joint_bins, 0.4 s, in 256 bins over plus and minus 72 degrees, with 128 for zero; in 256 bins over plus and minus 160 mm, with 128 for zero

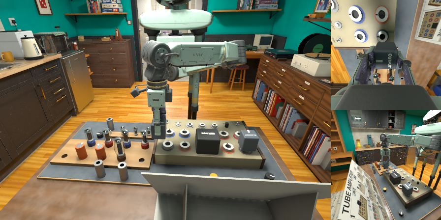R joints -48 111 79 103 67 95 34, 692 -63 170, 0 0 -100, 100 -5 0, 49. Torso joints 619. Base. Camera 1203 -14 514, -88 -4 -48, -4 100 -2

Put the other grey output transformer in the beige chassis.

121 126 128 134 130 127 130 85 128 128 128 128
